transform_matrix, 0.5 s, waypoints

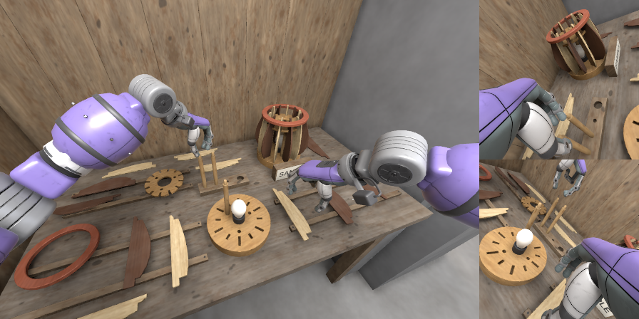R 434 -186 180, 2 2 -100, 78 62 2, 62, tips 15 8 124, 24 86 126, 6 85 125, -10 40 66. L 601 94 222, -1 2 -100, -86 50 2, 28, tips 15 -25 125, 23 -68 126, 7 -68 125, -10 -40 66. Base. Camera 147 -4 558, 77 -4 -64, -5 -100 0
right matrix: -0.625 0.781 0.016 0.434 0.781 0.624 0.017 -0.186 0.003 0.023 -1.000 0.180; gripper: 0.062; thumb: 0.015 0.008 0.124; index: 0.024 0.086 0.126; middle: 0.006 0.085 0.125; ring: -0.010 0.040 0.066
left matrix: -0.505 -0.863 -0.006 0.601 -0.863 0.505 0.025 0.094 -0.018 0.017 -1.000 0.222; gripper: 0.028; thumb: 0.015 -0.025 0.125; index: 0.023 -0.068 0.126; middle: 0.007 -0.068 0.125; ring: -0.010 -0.040 0.066
base: 0.000 0.000 0.000

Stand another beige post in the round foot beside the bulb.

right matrix: -0.625 0.781 0.016 0.434 0.781 0.624 0.017 -0.186 0.004 0.023 -1.000 0.180; ring: -0.010 0.041 0.066
left matrix: -0.380 -0.925 0.003 0.624 -0.925 0.380 0.001 0.109 -0.002 -0.002 -1.000 0.221; middle: 0.007 -0.069 0.125; ring: -0.010 -0.040 0.065
